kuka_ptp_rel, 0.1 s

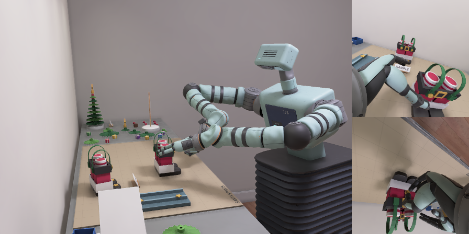R joints 107 59 -92 128 68 -100 -7, 572 -152 100, 90 -42 -11, 10 44 -89, 3, tips 15 28 90, 15 50 92, 5 37 56. L joints 95 45 -75 89 45 -30 136, 671 -59 130, 9 -89 -45, -99 -11 2, 81, tips 13 20 98, 17 -98 100, 3 -99 99. Torso joints 124. Base. Camera 1268 1157 539, -45 -87 -20, -89 46 -3

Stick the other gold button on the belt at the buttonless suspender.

R: PTP_REL {A1 0.17, A2 0.61, A3 -0.48, A4 -0.59, A5 -0.57, A6 1.74, A7 -5.29}
R: GRIP(0.5)
